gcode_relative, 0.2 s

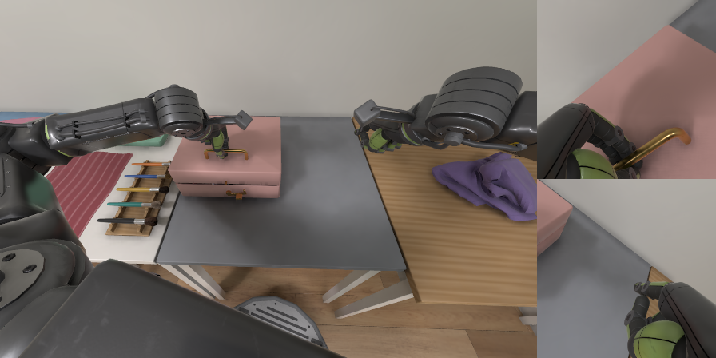R 462 -76 209, 1 0 -100, 96 27 1, 0, tips 28 83 84, 25 127 113, 6 35 69, -9 37 59, -21 38 54. L 425 278 143, 0 -1 -100, -95 -30 1, 0, tips 16 -43 123, 23 -52 125, 7 -50 124, -10 -43 56, -22 -42 51. Base. Head 19 52. Camera 93 26 535, 58 21 -78, 33 -94 0

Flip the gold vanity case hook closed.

T1 M100 (middle) 0.0 0.9 -1.0
T2 G91 G1 X-1.0 Y-0.3 Z-1.7 A0.0 B0.0 C0.0 S0.1
